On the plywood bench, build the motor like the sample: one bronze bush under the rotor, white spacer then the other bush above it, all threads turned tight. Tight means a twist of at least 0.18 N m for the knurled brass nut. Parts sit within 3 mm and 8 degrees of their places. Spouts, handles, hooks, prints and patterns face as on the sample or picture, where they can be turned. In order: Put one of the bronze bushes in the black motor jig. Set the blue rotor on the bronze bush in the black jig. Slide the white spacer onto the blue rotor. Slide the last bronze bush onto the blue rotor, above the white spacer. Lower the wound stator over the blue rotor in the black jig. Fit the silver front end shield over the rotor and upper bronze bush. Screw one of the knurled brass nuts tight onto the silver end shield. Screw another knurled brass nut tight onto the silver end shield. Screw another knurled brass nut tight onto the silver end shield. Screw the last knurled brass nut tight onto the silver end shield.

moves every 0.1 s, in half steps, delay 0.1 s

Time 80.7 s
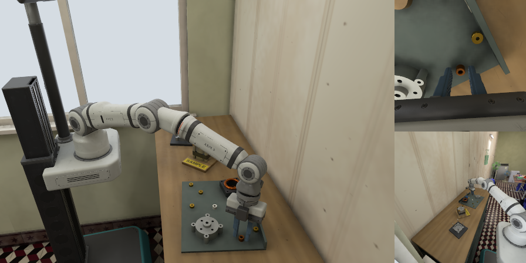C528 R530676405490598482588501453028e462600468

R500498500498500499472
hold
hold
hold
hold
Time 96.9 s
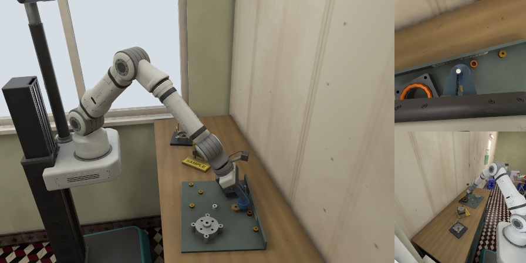C528 R538667440554584492486500401007e445560484

R497430507501490498500
R490404517501482498500
R482396536498476499500
R475404555498474499500
R465424577500474500500
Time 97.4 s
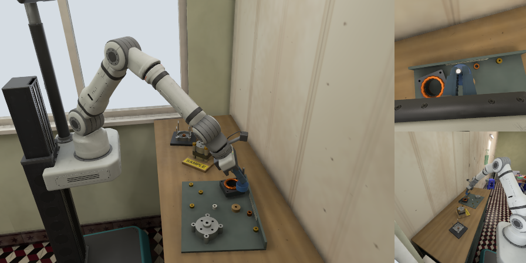C528 R536648445555584499499499400007e438552487

R460438589500476500500
R455456598500478500500
R454466602500480500500
R453480604502482501500
R452486606502484501500
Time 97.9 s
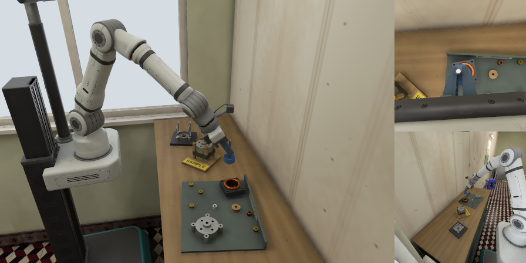C528 R527636465554584508517499401007e425541499

R451492607500484500500
R450494605500484500500
R450498605500484500500
R450500605502484501500
R450500605500482500500
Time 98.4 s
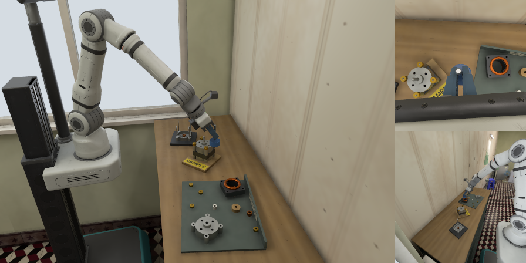C528 R515635492552584516530499405007e413534510

R450498605501482498500
R450498605501482498500
R452498606502484501500
R452500606502484501500
R452500606502482501500
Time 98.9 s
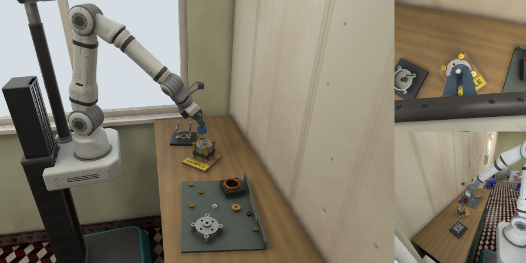C528 R503635521549584524545500411007e402530518

R450498605500482500500
R450498605500482500500
R452498606500482500500
R453502604502482501500
R454512602502482501500
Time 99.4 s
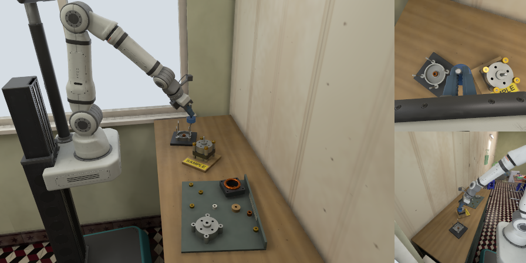C528 R492635544545584530557499418007e393529522

R455528594500480500500
R465558572500480500500
R479582547500480500500
R490590522502484501500
R498578505500486500500
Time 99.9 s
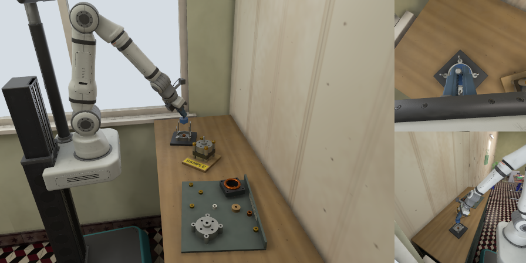C528 R482648566539584538571499429007e398529526

R499558497
R500536496500494500500
R501518498
hold
hold
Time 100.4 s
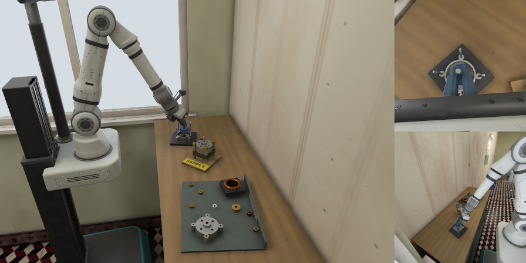C528 R482660566536584541575500434007e411533530

R498496499
hold
hold
R498502504
R498508505
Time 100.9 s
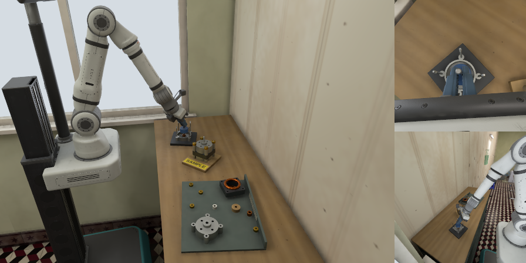C528 R482659566536584541575500434007e411533530

R496510505
R497510501
R498510499
R498512499
R498512499
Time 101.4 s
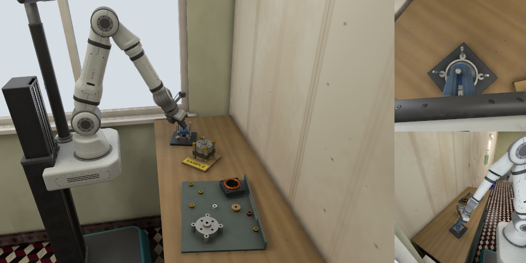C528 R482662567536584541575500434007e414534531

R498508499
R498504499
hold
hold
R500498500500500500500
hold
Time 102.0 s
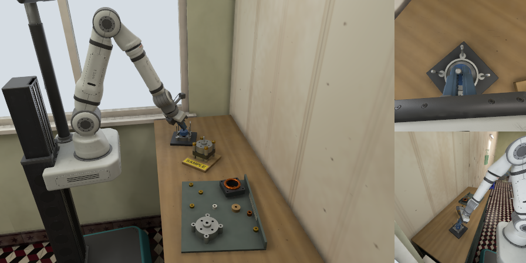C528 R482664567537583541575500434007e415534531

hold
hold
R500500500500500500519
hold
hold
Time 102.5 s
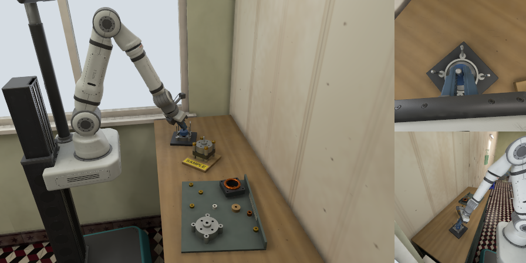C528 R482664567537583541575500434010e415534531

hold
hold
R500488500
R500474500
R500450500
R498430499500502500500
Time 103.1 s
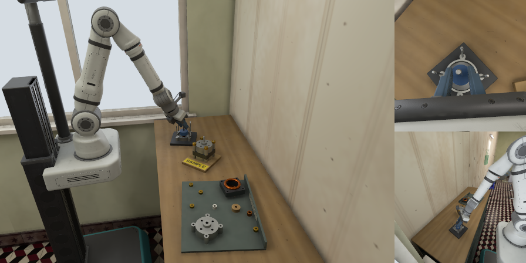C528 R482661567537583541575500434026e413533530

R504412486499510502500
R508406468499520502500
R518432436499524502500
R524468408499524502500
R530504391499524502500
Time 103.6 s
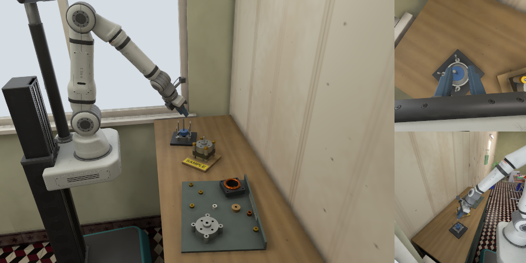C528 R483644562539584537569500427026e394529525

R530520386497522501500
R528526385497522501500
R530528386498520499500
R530530386500520500500
R528530385499520502500
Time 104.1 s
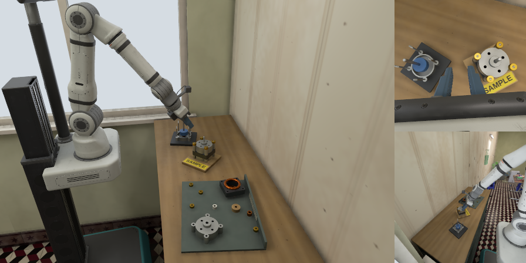C528 R490645536545585529554500416026e399529521

R528528385497522501500
R530528386497522501500
R529528388497520501500
R530528386499520502500
R530528386499520502500
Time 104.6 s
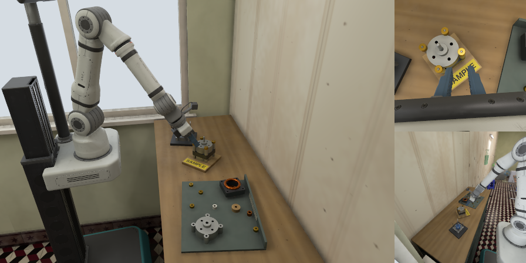C528 R497652505549585520537500407026e410533513

R527526387497518501500
R529526388498516499500
R529526388498514499500
R529528388500514500500
R529528388499514502500
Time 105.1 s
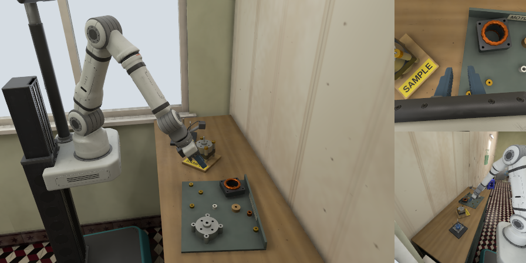C528 R504659476551585512523500403026e422539500

R529528388499516502500
R528530390498518499500
R526530400498520499500
R522528413499522502500
R515522439499522502500
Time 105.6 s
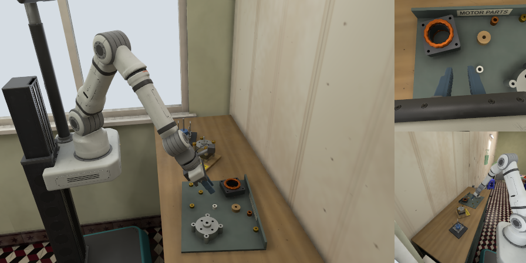C528 R511666449551586505509500400026e431548485

R509516467500518500500
R503508488498512499500
hold
hold
R500500500
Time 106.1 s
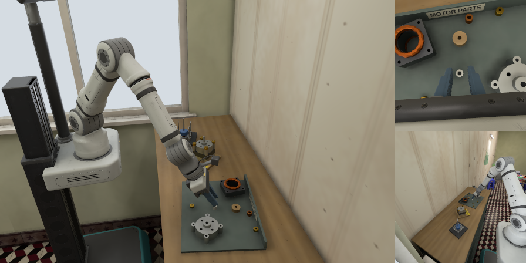C528 R513670440551586498496500400026e434552482

hold
R500506500
R501518503
R500528504
R500530504
R499524502
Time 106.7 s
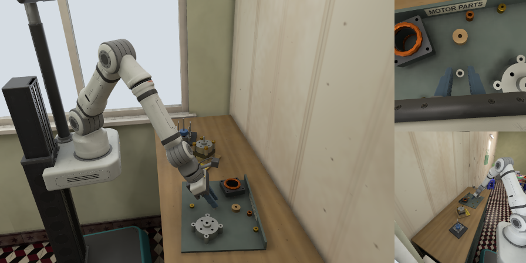C528 R513673441551586498496500400026e435554481

hold
hold
hold
R500500500500500500474
hold
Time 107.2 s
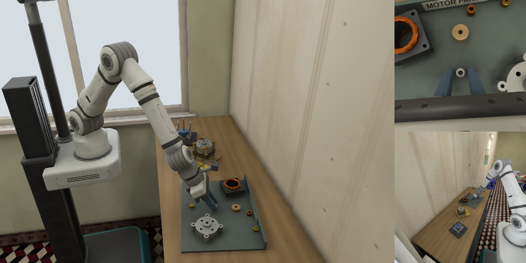C528 R513676441551586498496500400026e436555480

hold
hold
hold
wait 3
R499484502500494500500
R499468508500488500500
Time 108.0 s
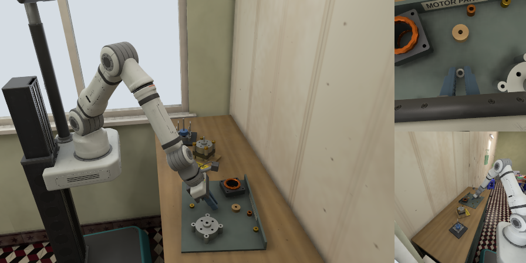C528 R513676441551586498496500400014e436555480

R492446527500478500500
R485436552500472500500
R481436577500470500500
R477446595502472501500
R473458602502474501500
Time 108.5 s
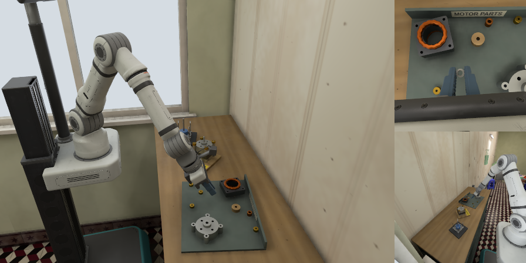C528 R511664450550586507514499401014e430548486

R472466606502478501500
R471474608500480500500
R472478610500482500500
R472480610502482501500
R472482610502484501500
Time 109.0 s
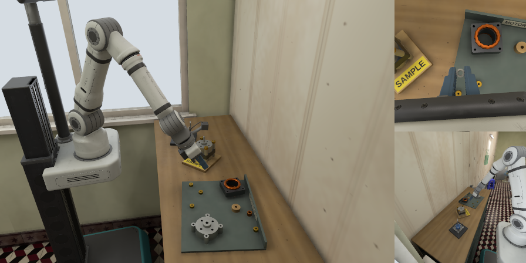C528 R504656476548586516533499406014e421538500

R472484610502482501500
R471486612500480500500
R470486609500478500500
R470486609502478501500
R470484609502480501500
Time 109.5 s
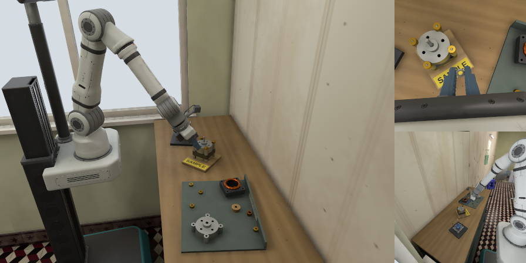C528 R497652504545586523548499412014e412533512

R472484610502482501500
R471486612500484500500
R471486612500484500500
R472486610503484499500
R470486609503484499500
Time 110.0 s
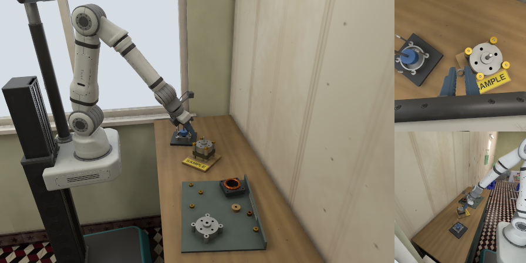C528 R491649529541587529559499419014e403530520

R470490609502482501500
R472490610500480500500
R475494599502478501500
R479498580502476501500
R488502551502478501500
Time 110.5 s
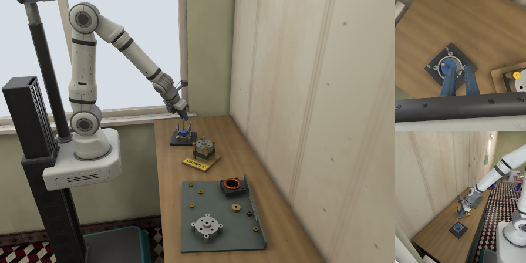C528 R483646559535586536572499431014e398529525

R493504530500480500500
R499504513
hold
hold
hold
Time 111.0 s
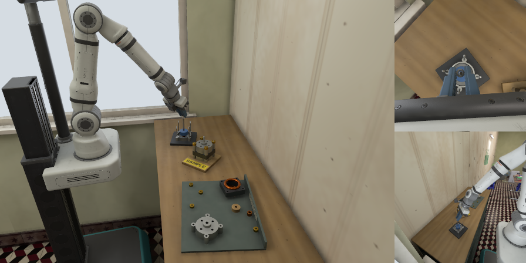C528 R482647566530586541581500441014e401530527

R499504497
R497508497
R497512497
R499512497
R500510500
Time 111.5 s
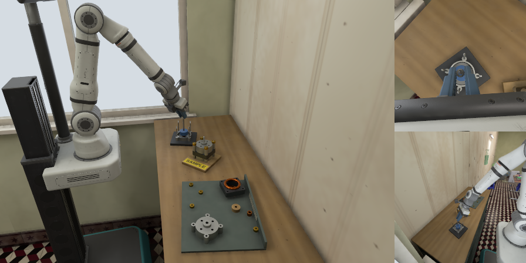C528 R481649566530586541580500441014e402530527

R502510501
hold
hold
hold
R498510499
R498524499
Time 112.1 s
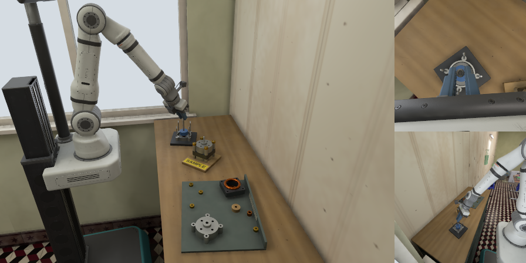C528 R481650566530586541580500441014e403530527

R501536498
R501542498
R498544499
R498544499
R500534500
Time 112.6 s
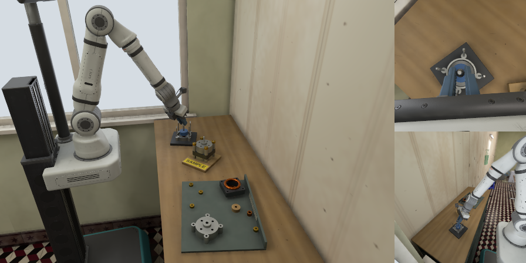C528 R481658566530586541581500441014e411533529

R500526500
R498518499
R498514499
hold
hold
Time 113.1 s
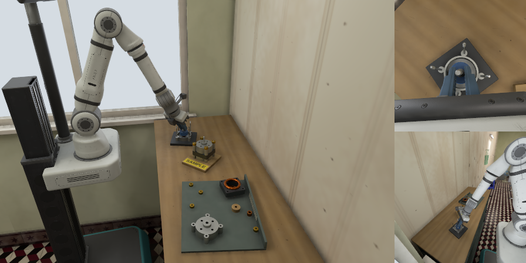C528 R481665566530586541581500441014e417535531

hold
R498504499499500502512
hold
hold
R500502500
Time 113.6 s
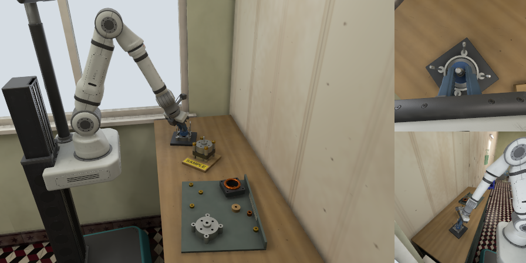C528 R481665566530586541581500441022e417535531

hold
hold
R500490500
R500474500
R500452500
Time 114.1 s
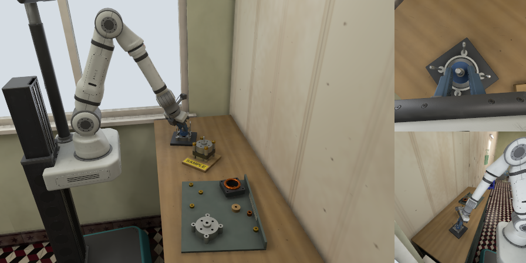C528 R481664566530586541581500441026e417535531

R500432500
R503416493501504498503
R510404478503512499500
R522416451503520499500
R537444422500522500500
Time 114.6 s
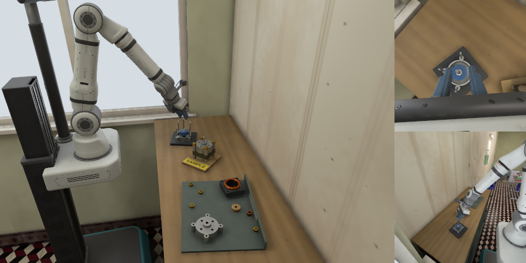C528 R482648564532586540579500438029e401530526

R546478402500520500500
R551500393500520500500
R550510391501518498500
R549512393501518498500
R551512392501518498500
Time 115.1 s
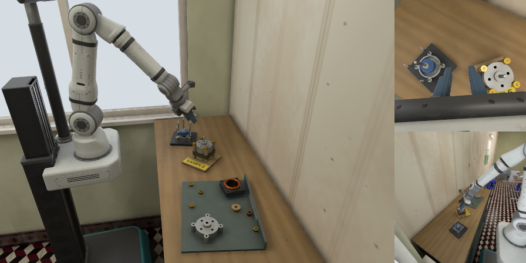C528 R493642538539585535566500425029e400530522

R551512392500518500500
R551512393500518500500
R549512393498518499500
R549512393499518497500
R550510391499518497500
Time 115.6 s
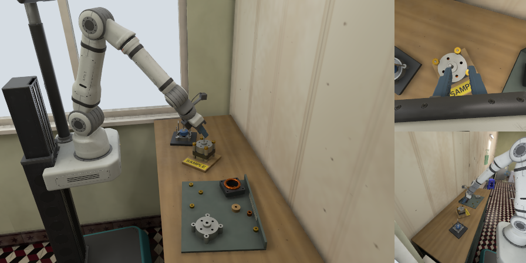C528 R506645511544585529553501415029e412533514

R551512392501518498500
R551512393500518500500
R549512393498516499500
R549510393499516497500
R549510393499516497500
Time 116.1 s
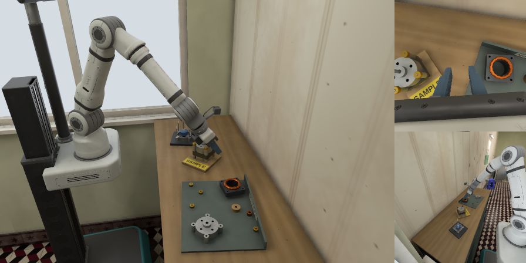C528 R517647487548585523542501409029e423539504

R549512393501516498500
R551514393500514500500
R548518394500514500500
R548522394499516497500
R547528396499516497500
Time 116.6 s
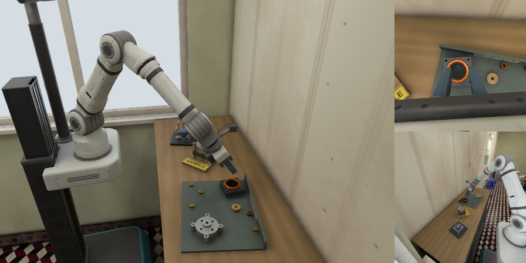C528 R530651457552584516529501404029e434548491

R545536400499518497500
R545548406499522497500
R537556422499524497500
R526562444499524497500
R515556467501520498500
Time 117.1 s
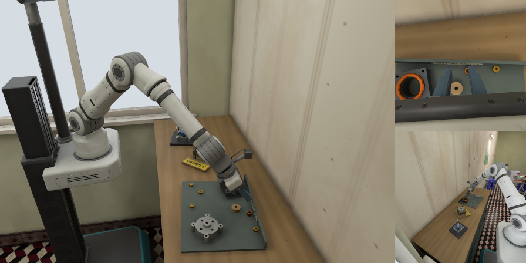C528 R540661436555583508514500401029e444563478

R507542485500514500500
R502524496498508499500
R500510500
hold
hold
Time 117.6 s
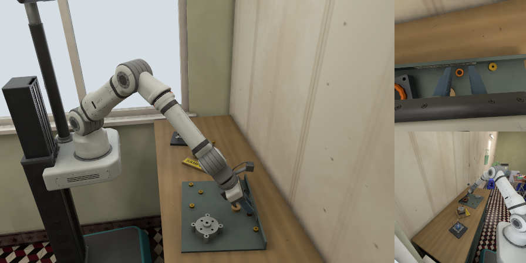C528 R542670431556583502503500400029e448568476

R501514503
R502526505
R502534505
R502526501
R500516500
hold
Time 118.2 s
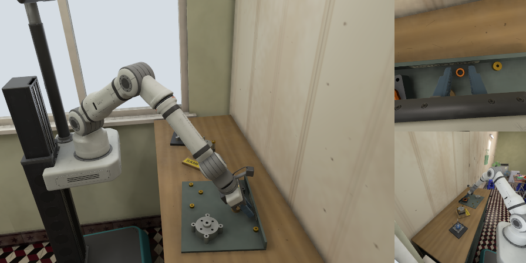C528 R542675432556583502503500400029e449571475

hold
R498498499500500500471
hold
hold
hold
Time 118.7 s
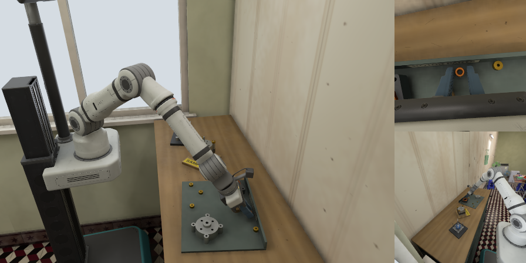C528 R542676432556583502503500400019e450571475

hold
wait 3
R499482502500498500500
R498464505500494500500
R488438527500486500500
R477428551500478500500
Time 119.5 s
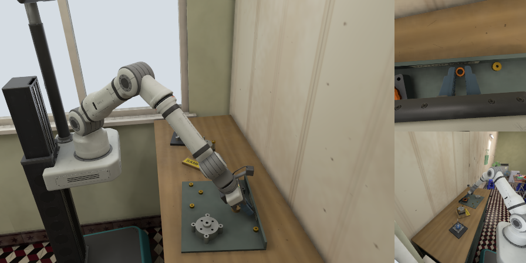C528 R542673432556583503505500400016e449569475

R465430578500476500500
R457444595502478501500
R453456604502480501500
R452464606502484501500
R449470607500486500500
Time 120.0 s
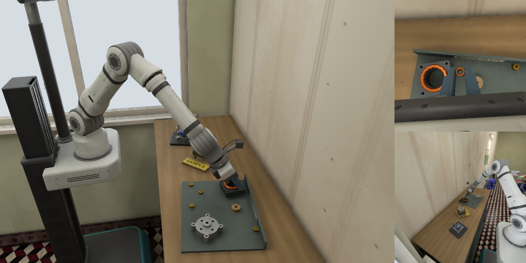C528 R535659448555583512521500402016e439554485

R449474608500486500500
R449476608500486500500
R449478608502486501500
R449480608502486501500
R450480609502484501500
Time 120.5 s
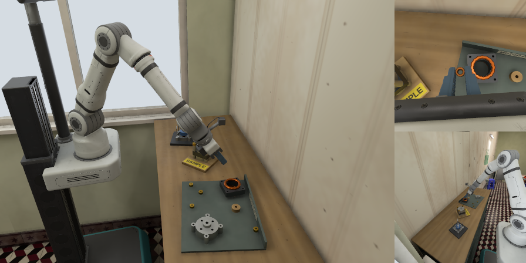C528 R521651478553583519534500406016e428542499

R449480608500484500500
R449478608500482500500
R449480608502482501500
R450480609502484501500
R450480609502484501500
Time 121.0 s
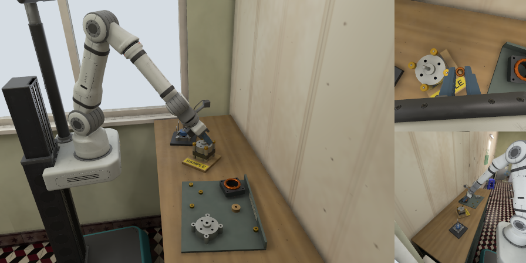C528 R508646505550583526546500411016e415534511

R450478609500484500500
R449480608500486500500
R449482608500488500500
R449486608502488501500
R449488608502486501500
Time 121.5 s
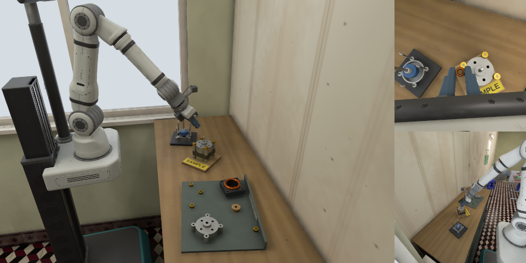C528 R496642533547583531557499418016e401530520

R450494609502484501500
R451500607500480500500
R456514597500478500500
R463526578502476501500
R479532547501480503500
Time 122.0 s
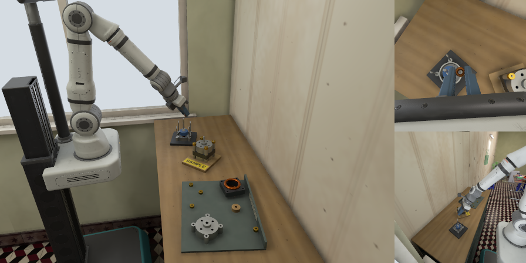C528 R484641559542583538568499427016e394529524

R491528520500486500500
R498516504500494500500
hold
R500500500
hold
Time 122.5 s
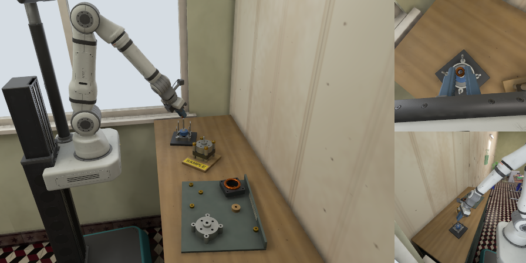C528 R481647566537583542575500434016e398529526

hold
R500504500
R500510500
R499512502
R499510502
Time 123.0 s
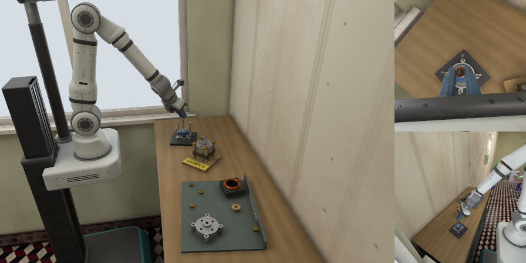C528 R481648566537583542575500434016e399530526

R500508500
R501510498
hold
hold
hold
